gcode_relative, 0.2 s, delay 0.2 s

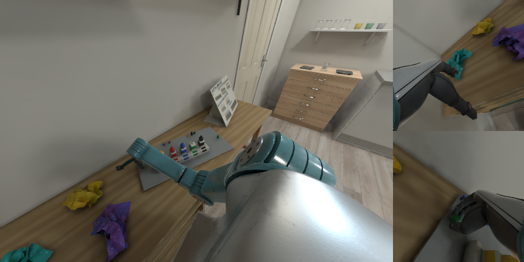R 574 -305 816, 0 0 -100, 89 -46 0, 18, tips 15 30 124, 24 61 125, 6 64 125. L 374 179 914, -6 0 -100, -100 0 6, 96, tips 15 12 123, 21 -106 124, 4 -106 125. Base. Head -60 38. Camera 114 -75 1370, 39 -68 -61, -87 -50 0

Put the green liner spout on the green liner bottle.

T1 G91 G1 X-0.8 Y-0.9 Z32.8 A0.1 B0.2 C5.1 S2.9
